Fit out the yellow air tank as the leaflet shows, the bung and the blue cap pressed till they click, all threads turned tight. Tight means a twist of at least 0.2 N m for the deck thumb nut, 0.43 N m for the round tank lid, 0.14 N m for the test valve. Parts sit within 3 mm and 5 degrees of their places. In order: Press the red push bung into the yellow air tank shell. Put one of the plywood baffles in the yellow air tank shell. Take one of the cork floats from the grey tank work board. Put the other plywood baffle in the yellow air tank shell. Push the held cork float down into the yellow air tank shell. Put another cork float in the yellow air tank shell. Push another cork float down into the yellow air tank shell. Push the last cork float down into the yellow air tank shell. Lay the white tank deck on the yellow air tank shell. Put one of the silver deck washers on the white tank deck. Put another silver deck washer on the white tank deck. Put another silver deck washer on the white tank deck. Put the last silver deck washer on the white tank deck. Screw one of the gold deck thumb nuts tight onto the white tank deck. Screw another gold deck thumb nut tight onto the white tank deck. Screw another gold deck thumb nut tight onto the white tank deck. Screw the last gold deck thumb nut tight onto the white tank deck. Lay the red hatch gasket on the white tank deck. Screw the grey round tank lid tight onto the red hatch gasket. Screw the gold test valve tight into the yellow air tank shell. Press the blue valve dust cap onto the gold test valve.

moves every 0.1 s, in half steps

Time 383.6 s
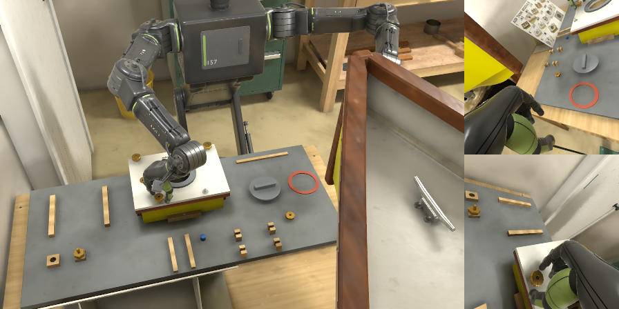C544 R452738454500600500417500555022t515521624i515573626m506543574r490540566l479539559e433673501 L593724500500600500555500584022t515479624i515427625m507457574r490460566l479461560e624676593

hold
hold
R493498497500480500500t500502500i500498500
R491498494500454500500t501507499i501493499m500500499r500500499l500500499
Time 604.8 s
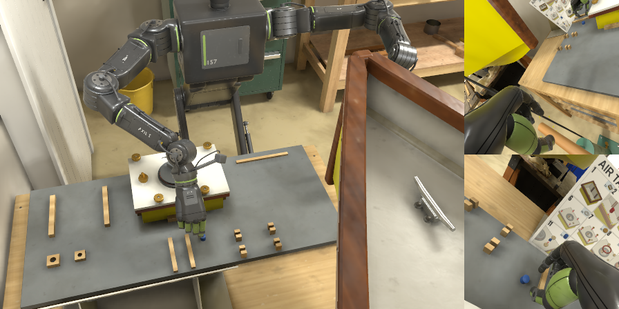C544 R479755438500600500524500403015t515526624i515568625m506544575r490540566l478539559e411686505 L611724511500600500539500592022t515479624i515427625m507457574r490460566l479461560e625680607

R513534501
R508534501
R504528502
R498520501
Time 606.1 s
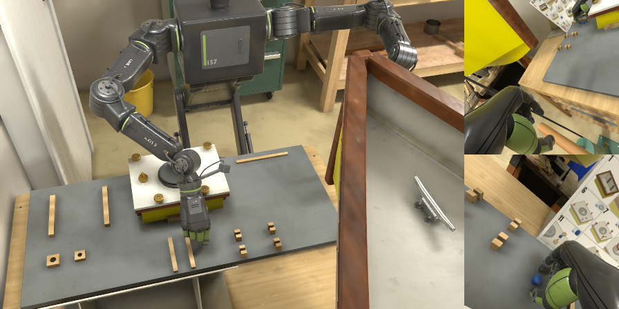C544 R481763438500600500524500403015t515525624i515567625m506544575r490540566l478539559e415691503 L611724511500600500539500592022t515479624i515427625m507457574r490460566l479461560e625680607

R497498502
Rt500505500i500495500
Rt499504500i500495500
Rt500504500i501495500
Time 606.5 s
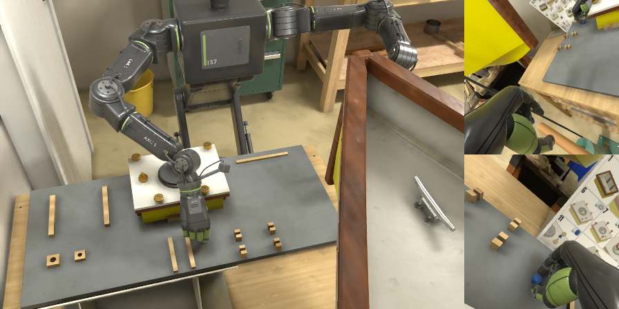C544 R481762438500600500524500403007t515531624i515562625m506544575r490540566l478539559e415691504 L611724511500600500539500592022t515479624i515427625m507457574r490460566l479461560e625680607

Rt500504500i501495500
Rt500501499i500498499
Rt501505498i501494498m500500498r500500498l501500499
Rt501509497i501492497m500500497r500500497l501500497
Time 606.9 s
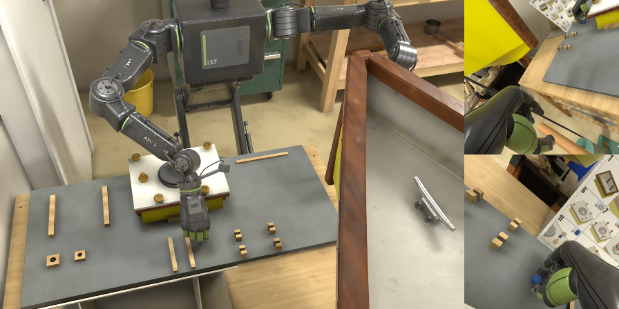C544 R481762438500600500524500403005t515532624i516560625m506544574r490540566l479539559e415691504 L611724511500600500539500592022t515479624i515427625m507457574r490460566l479461560e625680607

Rm500500497r500500497
Rm500500497r500500497l501500497
Rm500500497r500500497
Rm500500497r500500497l500500498
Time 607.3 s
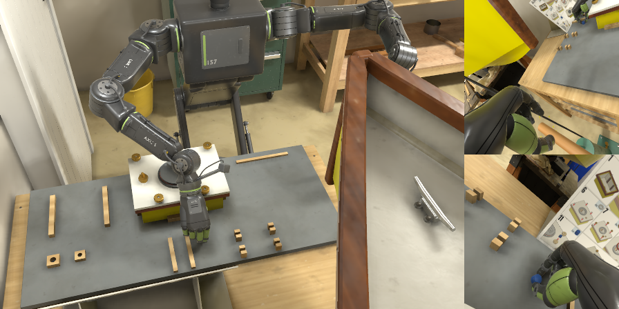C544 R481763438500600500524500403004t515533624i516559625m506544570r490540562l479539555e415691504 L611724511500600500539500592022t515479624i515427625m507457574r490460566l479461560e625680607

R498496501m500500497r500500497l500500498
R497484502
R492470503m500500497r500501497l500501498e494480502 Le500502497
R483452504500502500500
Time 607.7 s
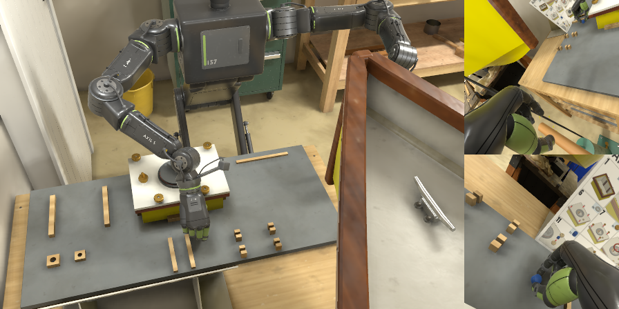C544 R481760438500600500524500403004t515533624i516559625m506544567r491540559l479540553e414689504 L611724511500600500539500592022t515479624i515427625m507457574r490460566l479461560e625680607

R473434504500504500500m500500497
R463412504500508500500m500500497r499501499l500501499
R453398506500512500500
R446394513500512500500e457454525
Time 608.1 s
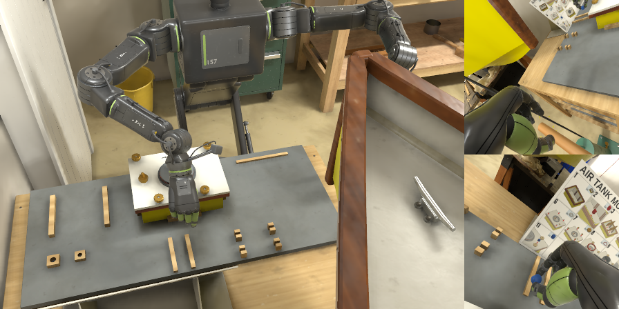C544 R473742439500600499518499402004t515533624i516559625m507544563r490541557l478541552e406681507 L611724511500600500539500592022t515479624i515427625m507457574r490460566l479461560e625680607

R437406525502512499500m500501499r500502499l500501499e450456533
R422436542502512499500e435474543
R413466561500512500500e423494554
R410486574500512500500e418504564
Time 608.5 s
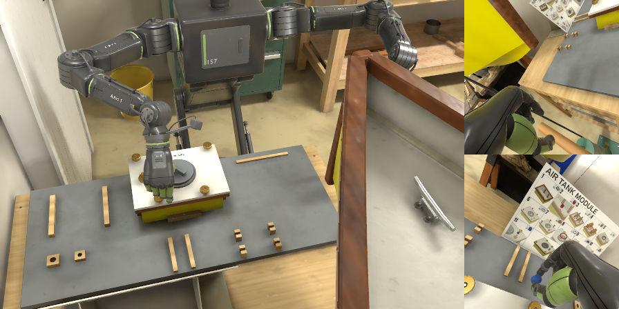C544 R458727447500600499509499400004t515533624i516559625m507545562r490543556l478542551e392675517 L611724511499600500539500592022t515479624i515427625m507457574r490460566l479461560e625680607

R416496583503512500500e423508571
R425500584503510500500
R432502581501510502500
R447500564500508500500
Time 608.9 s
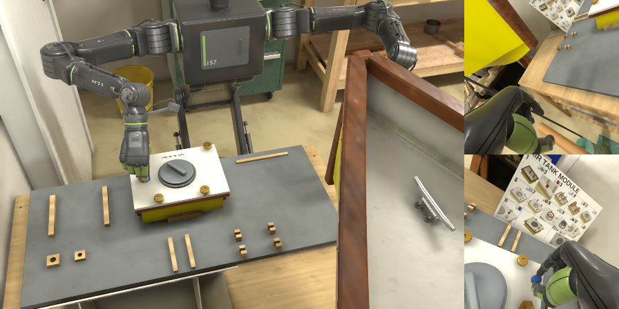C544 R441727465500600499501499400004t515533624i516559625m507545562r490543556l478542551e376679532 L611724511500600500539500592022t515479624i515427625m507457574r490460566l479461560e625681606

R460500547503506500500
R472500534
R480500524
R489500512500500500500
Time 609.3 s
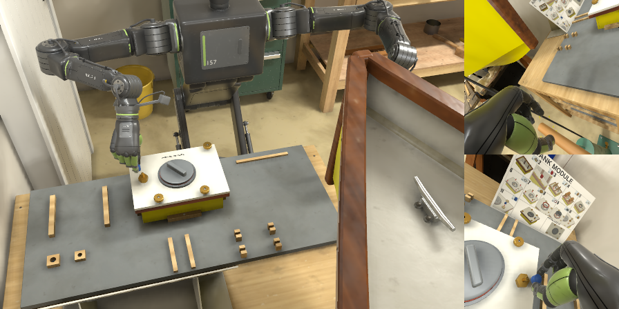C544 R435727473500600500498500400004t515533624i516559625m507545562r490543556l478542551e371682540 L611724511500600500539500592022t515479624i515427625m507457574r490460566l479461560e625681606

hold
hold
hold
hold
R509502499504500495500
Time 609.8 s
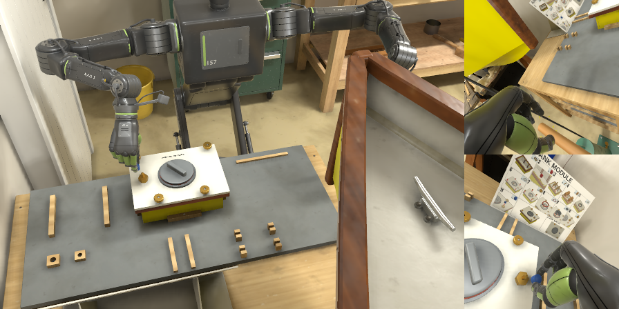C544 R434727473500600500498500400004t515533624i516559625m507545562r490543556l478542551e370682541 L611724511500600500539500592022t515479624i515427625m507457574r490460566l479461560e625681606

R515506494508500490500
R513508494508500490500
R508510497505500494500
R503508500
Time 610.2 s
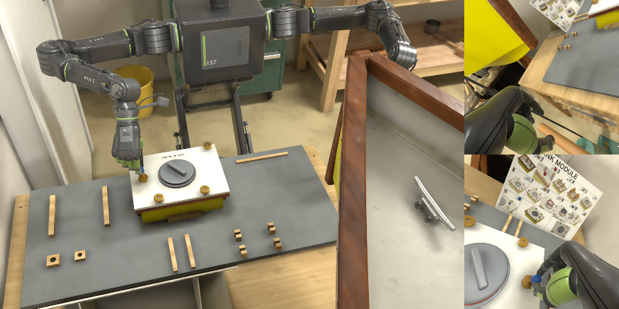C544 R437729472507600505498505400004t515533624i516559625m507545562r490543556l478542551e372682539 L611724511500600500539500592022t515479624i515427625m507457574r490460566l479461560e625681606

R498506501
R498506501
R500506503
R500506503
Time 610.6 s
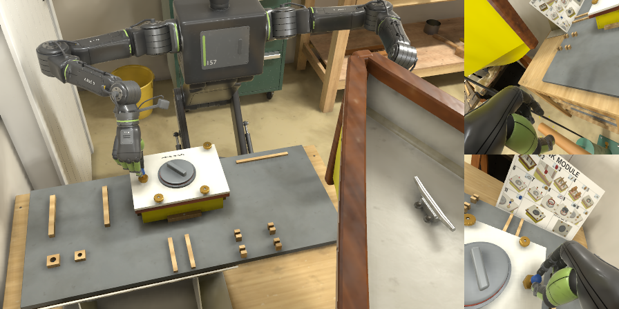C544 R437731472507600505498506400004t515533624i516559625m507545562r490543556l478542551e372682539 L611724511500600500539500592022t515479624i515427625m507457574r490460566l479461560e625681606

R500506503
hold
hold
R498498501
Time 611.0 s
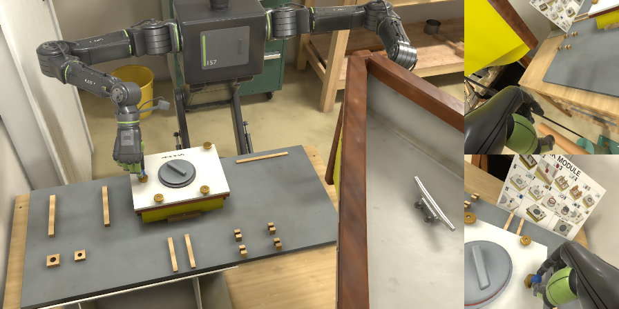C544 R437732472507600506498506400004t515533624i516559625m507545562r490543556l478542551e372682539 L611724511500600500539500592022t515479624i515427625m507457574r490460566l479461560e625681606

hold
Rt501510497i501491497m500500501
R498502501t502517494i503485494r500500501l501499501
R498506501t502520493i503481493
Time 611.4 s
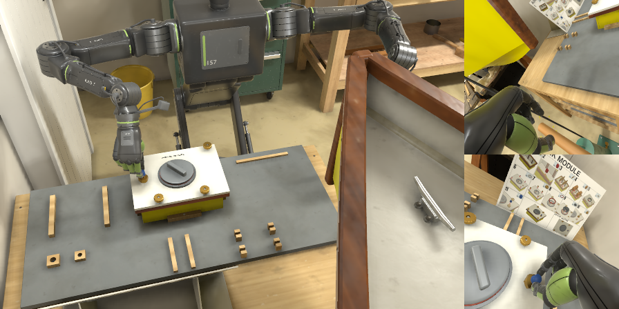C544 R437733472507600505498506400004t515534624i516559625m507545563r490543556l478542551e372682539 L611724511500600500539500592022t515479624i515427625m507457574r490460566l479461560e625681606

R498506501r499500500
R498508501i503482493r500500499l500501500
R498512501t503520493
R498514501
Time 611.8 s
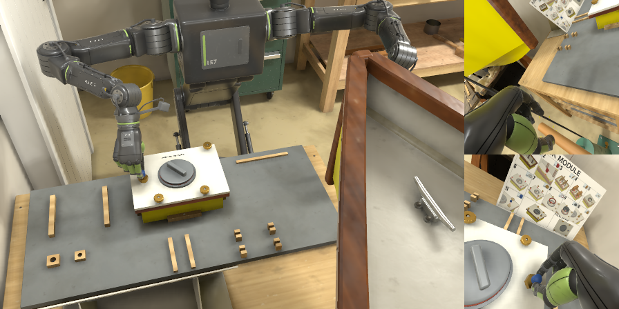C544 R437733472507600505498505400003t515533624i516558625m507545563r490543556l478542551e372683539 L611724511500600500539500592022t515479624i515427625m507457574r490460566l479461560e625681606

R500516503
R501514502
hold
hold
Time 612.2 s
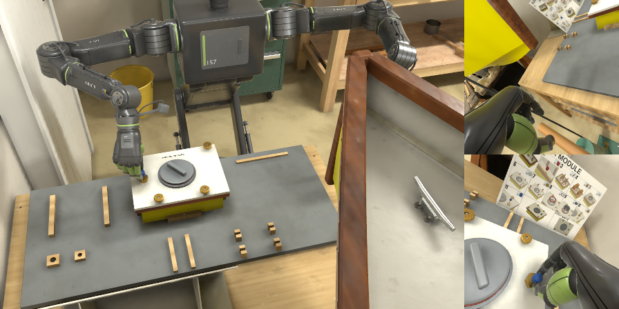C544 R437735472507600505498505400002t513534624i516557624m507545563r490543556l478542551e371683539 L611724511500600500539500592022t515479624i515427625m507457574r490460566l479461560e625681606

R502508503
Rt506520493m500500499
hold
R502502503
R502498503
R504494502
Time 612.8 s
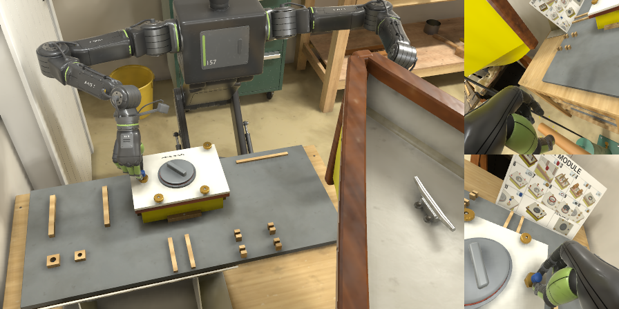C544 R437735472507600505498505400002t514535624i516557624m507545562r490543556l478542551e371683539 L611724511500600500539500592022t515479624i515427625m507457574r490460566l479461560e625681606

R504490502
hold
hold
hold
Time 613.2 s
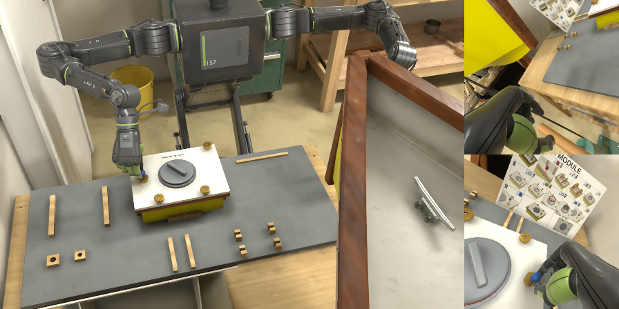C544 R436734472506600506498506400001t515535624i516557624m507545562r490543556l478542551e371683539 L611724511500600500539500592022t515479624i515427625m507457574r490460566l479461560e625681606

R501498502500500500500
hold
R504496502t505520493
hold
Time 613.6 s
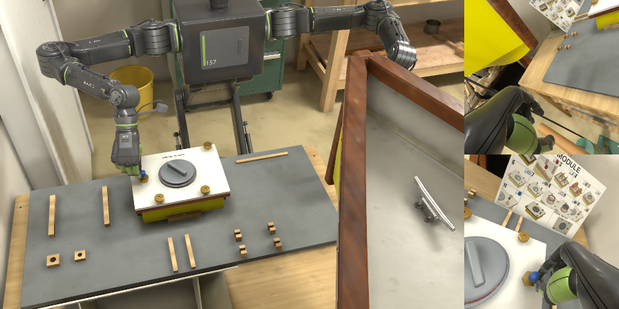C544 R435734472506600506497506400000t514543622i517553623m507545562r490543556l478542551e371683539 L611724511500600500539500592022t515479624i515427625m507457574r490460566l479461560e625681606

Rt503512495i503485494
hold
hold
Rt503504497i501488494m500500501
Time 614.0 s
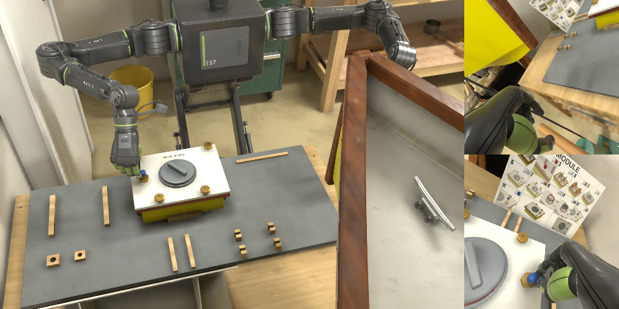C544 R435734471506600505497506400000t513548619i520552624m507545562r490543556l478542551e371683539 L611724510500600500539500592022t515479624i515427625m507457574r490460566l479461560e625681606

Rt502493501i499498498m500499505r500499503l501498502
Rt501480504i497512502m500499509r500499504l501497504
Rt501476504i496518503m499499510r500498505l501498507
Rt502477504i497518502l500499506
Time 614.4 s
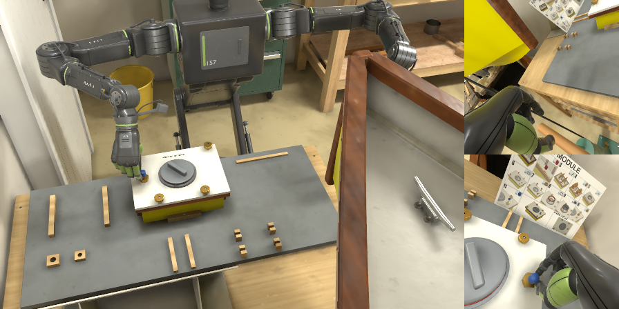C544 R436734472506600506498506400006t513532622i518563626m506544571r490541560l479539556e371683539 L611724511500600500539500592022t515479624i515427625m507457574r490460566l479461560e625681606

Rt502488502i497508501m500500503r500500502
Rt501498501i499501500r500500502
Rt500502500i499499500r500500502
R498492501t500503500r500500502
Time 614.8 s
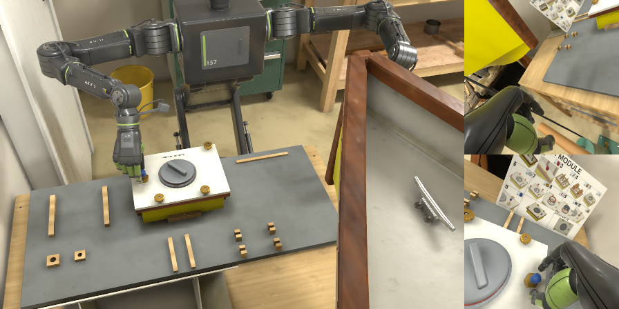C544 R437734472506600506498506400020t515522624i516570626m506544574r490540563l478539559e372683539 L611724511500600500539500592022t515479624i515427625m507457574r490460566l479461560e625681606

R502480503t500502500r500500502
R504470502499498498500r500500502
R501462502t500501500
R498460501
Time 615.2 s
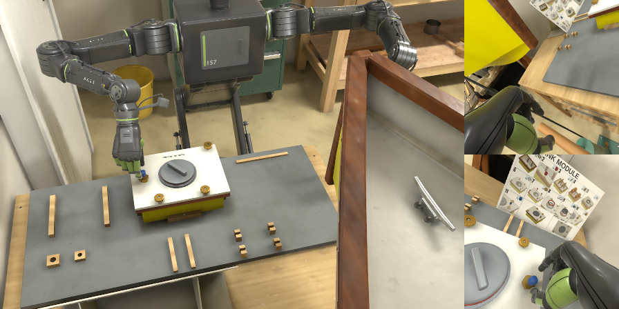C544 R437729472507600505499505400018t515524624i515570626m506544574r490540566l479539559e371682539 L611724511500600500539500592022t515479624i515427625m507457574r490460566l479461560e625681606

R500466503
R501474502
hold
R498496501
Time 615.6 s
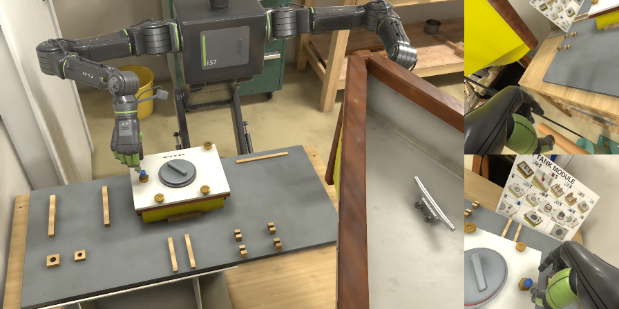C544 R437723472507600505499505400018t515525624i515570626m506544574r490540566l479539559e372681539 L611724511500600500539500592022t515479624i515427625m507457574r490460566l479461560e625681606

hold
hold
R496480515t500490500i500510499
R492462527
R492456530i500508500
